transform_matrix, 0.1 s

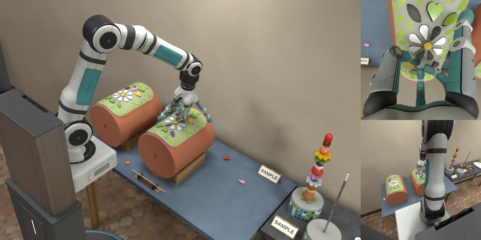R 522 -126 267, -2 8 -100, 73 69 4, 13, tips 0 -15 132, 100 -33 140, 8 12 132, -9 11 132, -109 -35 132. Base. Camera -557 -982 1298, 62 50 -61, 65 -76 4
matrix: -0.687 0.727 -0.019 0.522 0.723 0.686 0.082 -0.126 0.073 0.043 -0.996 0.267; gripper: 0.013; thumb: 0.000 -0.015 0.132; index: 0.100 -0.033 0.140; middle: 0.008 0.012 0.132; ring: -0.009 0.011 0.132; little: -0.109 -0.035 0.132
base: 0.000 0.000 0.000

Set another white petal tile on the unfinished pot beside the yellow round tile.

matrix: -0.647 0.762 -0.024 0.522 0.758 0.647 0.083 -0.128 0.079 0.035 -0.996 0.261; gripper: 0.000; thumb: 0.000 -0.010 0.129; index: 0.105 -0.034 0.136; middle: 0.005 0.008 0.129; ring: -0.005 0.007 0.129; little: -0.109 -0.036 0.132
